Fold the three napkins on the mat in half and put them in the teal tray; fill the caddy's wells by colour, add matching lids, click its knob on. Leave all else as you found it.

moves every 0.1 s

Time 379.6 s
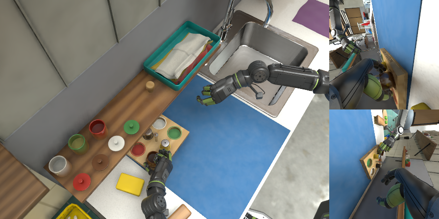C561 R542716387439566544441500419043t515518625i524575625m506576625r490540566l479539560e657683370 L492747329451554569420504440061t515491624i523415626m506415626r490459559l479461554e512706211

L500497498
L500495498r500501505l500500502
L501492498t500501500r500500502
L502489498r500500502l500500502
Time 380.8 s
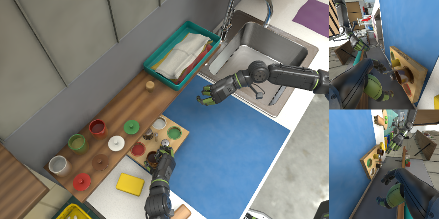C561 R542716387439566544441500419043t515518625i524575625m506576625r490540566l479539560e657684370 L493730326447554565424504435063t515492624i524414626m506414625r490460566l479461559e508687206

L503475493499492499500i500499500m500499500e499454502
L503477494500493499500e500473499
L502481495500493499500
L501488497500495499500
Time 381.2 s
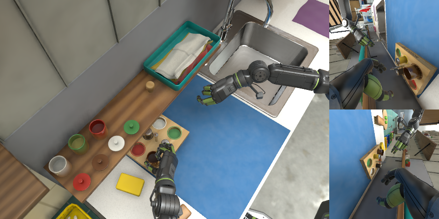C561 R542716388439566544441500419043t515518625i524575625m506576625r490540566l479539560e657683370 L494720324440555559432504427064t515492624i524414626m506413625r490460566l479461559e508675205

hold
hold
hold
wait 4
L502500499
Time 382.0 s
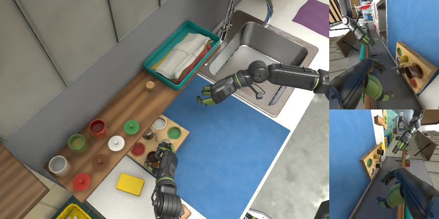C561 R542716387439566544441500419043t515518625i524575625m506576625r490540566l479539560e657683370 L494719324440555558433505426064t515492624i524414626m506413625r490460566l479461559e508675205

hold
hold
hold
L500488497500496499500t500501500
L499477496500493499500
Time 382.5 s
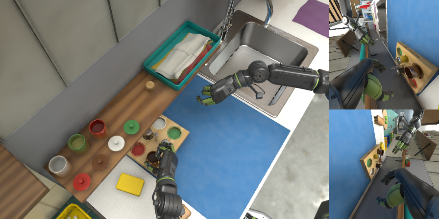C561 R542716387439566544441500419043t515518625i524575625m506576625r490540566l479539560e657683370 L494717324439556556435505424064t515493624i524414626m506413625r490460566l479461559e508676204

L499472495500491499500
L498471495500490499500i500499500m500499500
L498472496501489499500
L498473496501489499500t500501500
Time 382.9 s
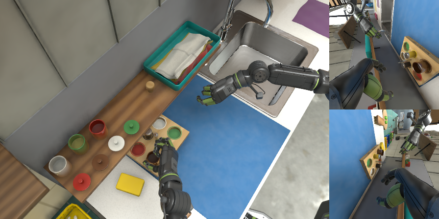C561 R542716387439566544441500419043t515518625i524575625m506576625r490540566l479539560e657683370 L492705322432557547447506415066t515493624i524413626m506413625r490460566l479461559e508674204

L498474496500490499500
L498475496500491499500
L497476498500491499500
L495476500500491499500
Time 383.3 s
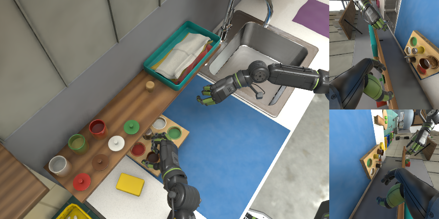C561 R542716387439566544441500419043t515518625i524575625m506576625r490540566l479539560e657683370 L491695320427558536460507409066t515494624i524413626m506413625r490460566l479461559e508671206

L492475503501491499500
L489476505500491499500
L487478507500492500500e504486517
L486480508500493500500e505486517
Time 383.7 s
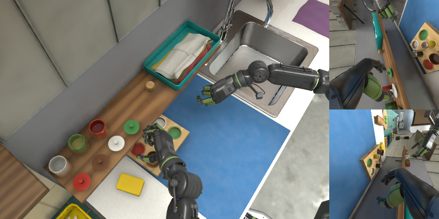C561 R542716388439566544441500419043t515518625i524575625m506576625r490540566l479539560e657683370 L486685323424559527473508404066t515494624i524413626m506413625r490460566l479461559e509665212

L485485508500494500500
L485490507501495500500
L484495506501496500500
L483499507500497500500
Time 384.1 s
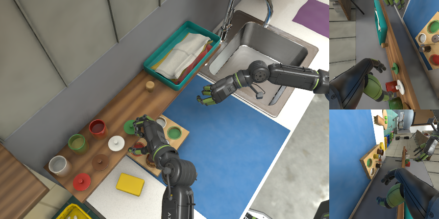C561 R542716388439566544441500419043t515518625i524575625m506576625r490540566l479539560e657684370 L478681327422559521480508402066t515494624i524413626m506413625r490460566l479461559e511663218

L481501507500497500500
L481503508501497500500
L480503508501498500500
L481503508500499501500
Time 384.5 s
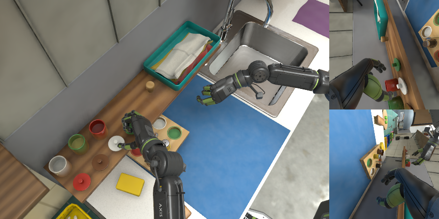C561 R542716388439566544441500419043t515518625i524575625m506576625r490540566l479539560e657684370 L470682331422560517485508402066t515494624i524413626m506413625r490460566l479461559e512664224

L483503507500499501500
L485503505500498500500
L490501503
L494500501
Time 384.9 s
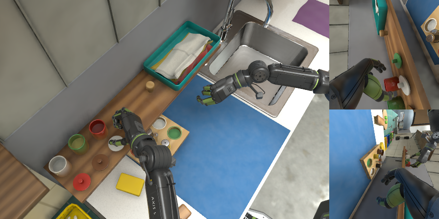C561 R542716388439566544441500419043t515518625i524575625m506576625r490540566l479539560e657684370 L463684334421560515487508401066t515494624i524413626m506413625r490460566l479461559e513665229

L497500499
hold
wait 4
L500499498
hold
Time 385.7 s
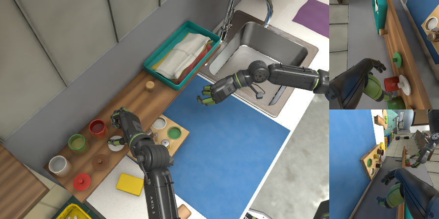C561 R542716388439566544441500419043t515518625i524575625m506576625r490540566l479539560e657684370 L462684334421559515487508401066t515494624i524413626m506413625r490460566l479461559e513665230

hold
hold
L498499498
L495500499t500499500i500499500
L492502500t500499500i500500499
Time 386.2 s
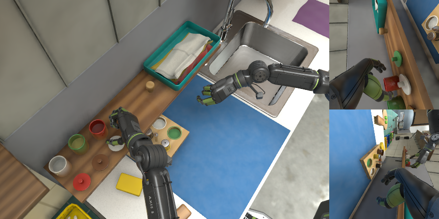C561 R542716388439566544441500419043t515518625i524575625m506576625r490540566l479539560e657684370 L461684334421560515487508401066t515494624i524413626m506413625r490460566l479461559e513666230

L490502500t500499500
L489502500t500501500
L489502500t500501500
L489502500t499500500i500500501e503502510
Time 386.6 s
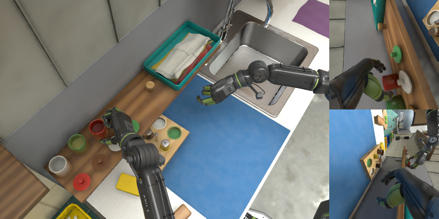C561 R542716388439566544441500419043t515518625i524575625m506576625r490540566l479539560e657684370 L455686335421560515487508401066t515494624i524413625m506413625r490460566l479461559e514667233

L489503500t500499500e504501510
L489503501
L490502500m500501500
L493501500t500495500i500502500m500503500r500500499l500500499
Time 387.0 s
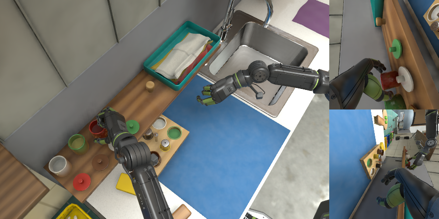C561 R542716388439566544441500419043t515518625i524575625m506576625r490540566l479539560e657684370 L450688336421560515487508401065t515493624i524413626m506413625r490460566l479461559e515668237

L495501499t500499500i500498500m501500500r500501500l500500501
L497500498t500501500i500500499r500501500l500500501
Lm500499500r500500501
Li500501500r500499500
hold
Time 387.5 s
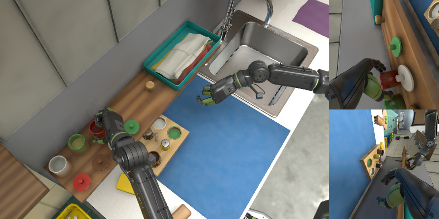C561 R542716388439566544441500419043t515518625i524575625m506576625r490540566l479539560e657684370 L448688336421560515487508401065t515493624i524413625m506413625r490460567l479461560e516668238

Li500501500
Lt500495500i500504500m500503500r500500499l500500499
Lt500497500i500503500r500501500
Lt500493500i500503500m500504499r500500499
Lt500496500i500505500m500505500r499500500
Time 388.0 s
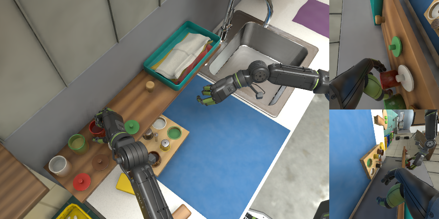C561 R542716388439566544441500419043t515518625i524575625m506576625r490540566l479539560e657684370 L449688337421559515487508401057t515489624i524417625m506416625r490460566l479461559e516668238

Lt500496500i500505500m500505500
Lt500496500i500505500m500505500r500500501
Li500505500m500505500
Lt500501500i501500500m500505500
Lt500497500i500501500m500501500
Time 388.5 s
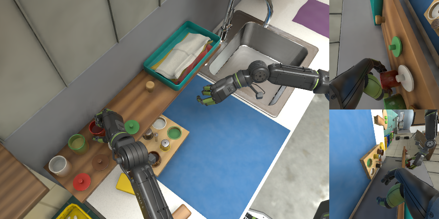C561 R542716388439566544441500419043t515518625i524575625m506576625r490540566l479539560e657684370 L449688337421559515487508401049t515486625i524422625m506423625r490460566l478461559e516668238

Lt501489499i499504500m500503499r500500498l501500499
Lt501482497i499508499m500505498r500500497l501500497
Lt501482497i499508499m500507498r500500497
Lt501482497i499511498m500509498r500500497l501500497
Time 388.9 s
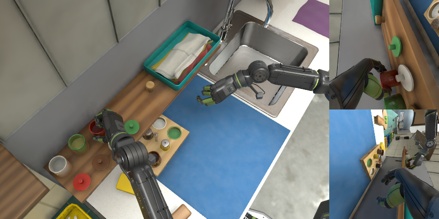C561 R542716387439566544441500419043t515518625i524575625m506576625r490540566l479539560e657684370 L448688336421559515487508401046t515483624i524422626m506423625r490460563l479461556e516668238

Lm500510498r500500497
Lr500500497l500500498
Lm500509498r500500497l500500498
hold
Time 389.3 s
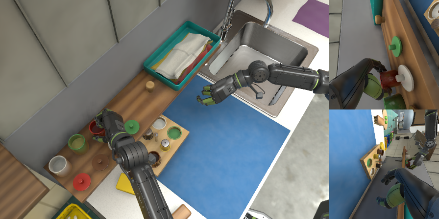C561 R542716388439566544441500419043t515518625i524575625m506576625r490540566l479539560e657684370 L448688337421559515487508401046t515484624i524423625m506424625r490460560l479461554e516668238

Lr500499497l500499498
hold
L501496497
L502493497r499499499l500499499
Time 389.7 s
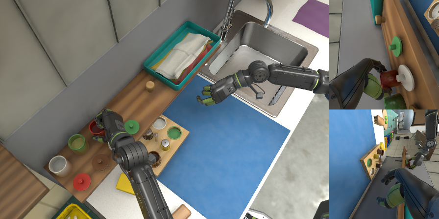C561 R542716388439566544441500419043t515518625i524575625m506576625r490540566l479539560e657684370 L448687336421560515487508401046t515484624i524423625m507424625r490459557l479460552e516668238

L502490497
L502489497
L504488496r500499499l500499499
L505487496
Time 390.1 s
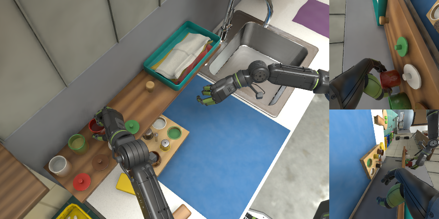C561 R542716388439566544441500419043t515518625i524575625m506576625r490540566l479539560e657684370 L449684336421559515487508401046t515484624i524423625m507424625r490459557l478459551e516666238

L506487495
L508487494
L510489493
L512492493
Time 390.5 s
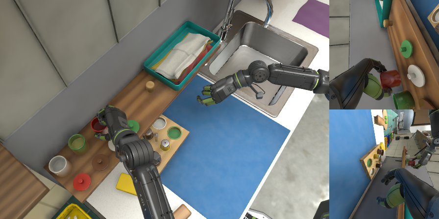C561 R542716388439566544441500419043t515518625i524575625m506576625r490540566l479539560e657684370 L453678334421559515487508401046t515484624i524423625m507424625r490458556l478458551e515664235

L516495492500501500500
L521497490500502500500
L527498489500503500500e494496481
L531498488500504500500e495494479
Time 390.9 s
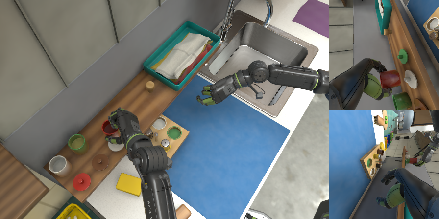C561 R542716388439566544441500419043t515518625i524575625m506576625r490540566l479539560e657683370 L461678332421559518484508402046t515484624i524423625m507424625r490458556l478458551e513662227

L533499487500505500500
L532500487500506499500
L530500487500507499500
L528502486500508500500
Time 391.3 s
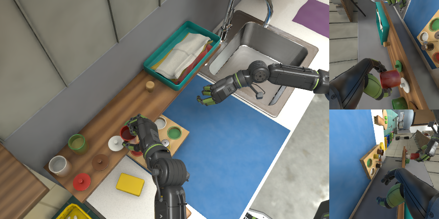C561 R542716387439566544441500419043t515518625i524575625m506576625r490540566l479539560e657683370 L477678326424559526473508404046t515484624i524423625m507424625r490458556l478458551e511661217

L526505486500509500500
L524507487500509499500
L520508489500509499500
L516509492500509500500
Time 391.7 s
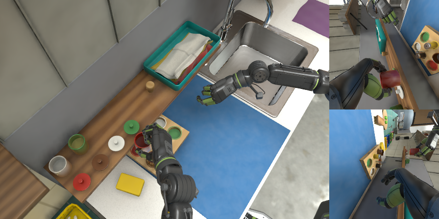C561 R542716387439566544441500419043t515518625i524575625m506576625r490540566l479539560e657683370 L486681322427559535462508408046t515484624i524423625m507424625r490458556l478458551e509664209

L512513496500508500500
L508516498500507500500
L506521499499507500500e499507496
L505525499499507499500
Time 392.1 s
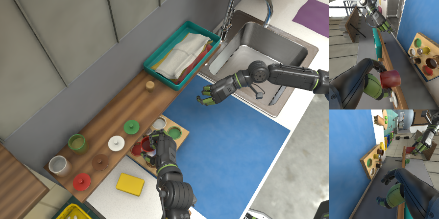C561 R542716387439566544441500419043t515518625i524575625m506576625r490540566l479539560e657684370 L490688322432559543452508413046t515484624i524423625m507424625r490458556l478458551e508668205

L504527498500506499500
L504529499501506500500
L504529500500505500500
L503527500500504500500
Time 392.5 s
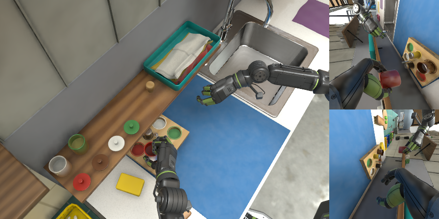C561 R542716387439566544441500419043t515518625i524575625m506576625r490540566l479539560e657684370 L492703322437560549444508418046t515484624i524423625m507424625r490458556l478458551e508674204

L502525500500504500500
L501525500500503500500t500482497i500509499r500499500
L500525501500503500500
L500525502500503500500e500508505
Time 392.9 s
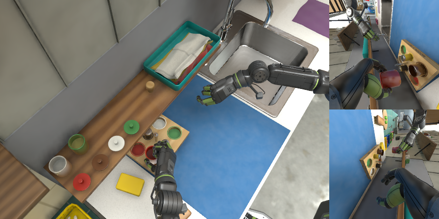C561 R542716387439566544441500419043t515518625i524575625m506576625r490540566l479539560e657684370 L492715323439560552440508421046t515484624i525423625m507423625r490457556l478458551e508680204

L500524503500503500500
L499522503
L499520503500501500500
L497515504500501501500
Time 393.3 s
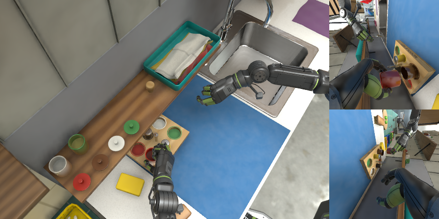C561 R542716387439566544441500419043t515518625i524575625m506576625r490540566l479539560e657683370 L491724325440560554438508422046t515484624i525423625m507423625r490457556l478458551e508684206

L494511508
L490509511
L486506514
L483504516
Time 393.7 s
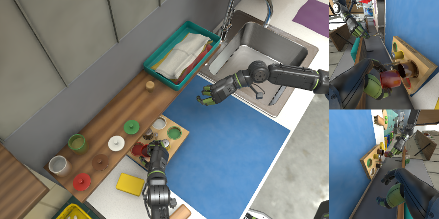C561 R542716387439566544441500419043t515518625i524575625m506576625r490540566l479539560e657683370 L486729330440559554437508423046t515484624i525423625m507423625r490457556l478458551e508684213

L482501517
L483501517
L485500514501501500500
L488500511
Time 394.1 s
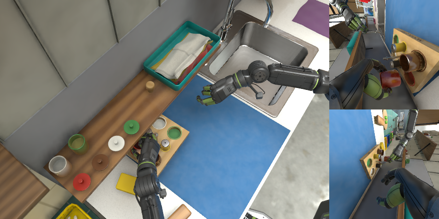C561 R542716388439566544441500419043t515518625i524575625m506576625r490540566l479539560e657683370 L478730338441560554437508423046t515484624i525423625m507423625r490457556l478458551e510690222

L492502507
L496504503
L498506501
L498507501
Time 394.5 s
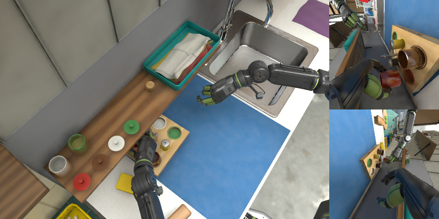C561 R542716388439566544441500419043t515518625i524575625m506576625r490540566l479539560e657683370 L475732341441559555437508423046t515484624i525423625m507423625r490457556l478458551e512694226

L499509500e503506507
L500509499
L500507498t502482497m499509498
L501507498
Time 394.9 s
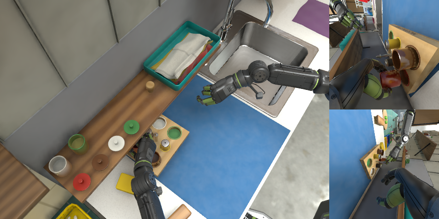C561 R542716388439566544441500419043t515518625i524575625m506576625r490540566l479539560e657683370 L475737341441559555437508423046t515484624i525423625m507423625r490457556l478458551e513697227

L501506499
L501506499
L501504498
L501502498
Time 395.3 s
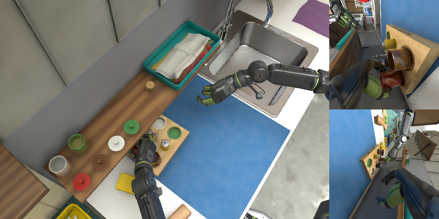C561 R542716388439566544441500419043t515518625i524575625m506576625r490540566l479539560e657683370 L475740341441559555437508423046t516484625i525423625m506424625r490457556l478458551e514699228

L501500498
hold
hold
L501499498
Lt500482497
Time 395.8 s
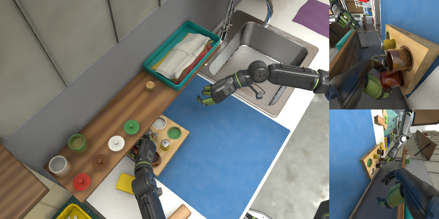C561 R542716388439566544441500419043t515518625i524575625m506576625r490540566l479539560e657683370 L475741341441559555437508423046t516484625i525423625m506424625r490457556l478458551e514700228

L501500498
L501500498
L501501498
L501502498
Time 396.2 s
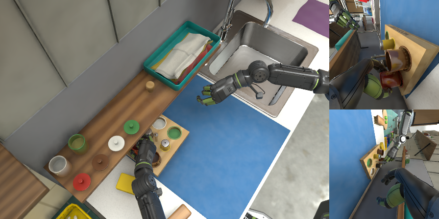C561 R542716388439566544441500419043t515518625i524575625m506576625r490540566l479539560e657683370 L475742341441559555437508423046t516484624i525423625m506424625r490457556l478458551e514700228

L501503498
L501503498
L501503498
L501502498
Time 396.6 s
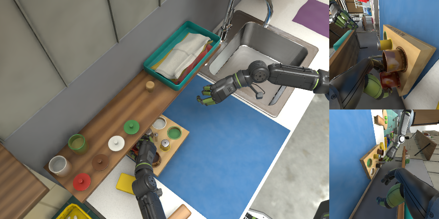C561 R542716388439566544441500419043t515518625i524575625m506576625r490540566l479539560e657683370 L475744341441559555437508423046t516484624i525423625m506424625r490457556l478458551e515702228

hold
hold
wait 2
Lt499482497i499510499
L501497498
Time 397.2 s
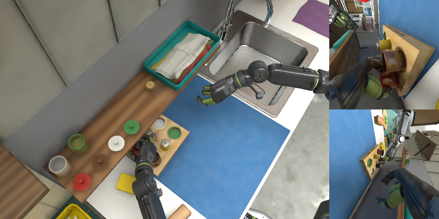C561 R542716388439566544441500419043t515518625i524575625m506576625r490540566l479539560e657683370 L475744341441559555437508423046t515484624i525423626m506424625r490457556l478458551e515702228

hold
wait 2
L501499499
L501501499
L501502498
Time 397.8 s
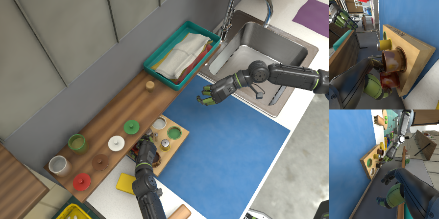C561 R542716388439566544441500419043t515518625i524575625m506576625r490540566l479539560e657683370 L475744341441559555437508423046t514484624i525423626m506424625r490457556l478458551e515702229

L501502498
L501502498
L501502498
L501502498
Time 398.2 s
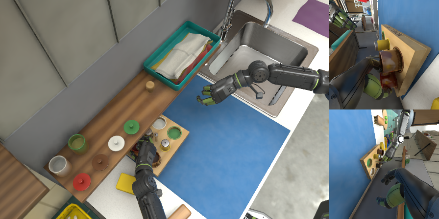C561 R542716388439566544441500419043t515518625i524575625m506576625r490540566l479539560e657683370 L475746341441559555437508423046t514484624i525423626m506424625r490457556l478458551e515704229

L501501499
L501500499
hold
Lt502482497i498510498
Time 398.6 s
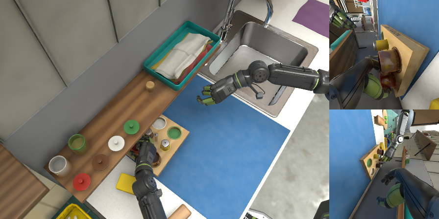C561 R542716388439566544441500419043t515518625i524575625m506576625r490540566l479539560e657683370 L475747341441559555437508423046t514484624i524423626m506423625r490457556l478458551e516704229

hold
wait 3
L501499498t501486498i500507499m500507498
Lt500495500i500502500m500502500
L501498498t500501500i500499500m500499500
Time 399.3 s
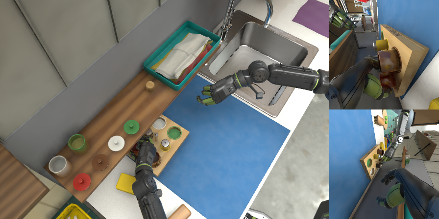C561 R542716388439566544441500419043t515518625i524575625m506576625r490540566l479539560e657683370 L475747341441559555437508423046t514484624i524423625m506423625r490457556l478458551e516704229

L501496498t500503500i500497500m500497500
L501494498t500505500i500495500m500495500
L501492498t500510500i500490500m500490500r500501502l500502504
L501490498t501508500i500493500r500502506l500501503
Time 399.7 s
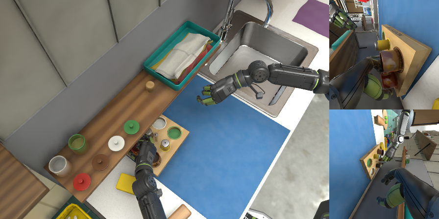C561 R542716388439566544441500419043t515518625i524575625m506576625r490540566l479539560e657683370 L475745341441559555437508423059t514490625i524416626m506417626r490458557l478459551e515703229

L502486497t501504500r500501504l501502506
L503482496m500499500l501500503e494485498
L503480495r500500502l500500503e494483495
L505480494l500500502
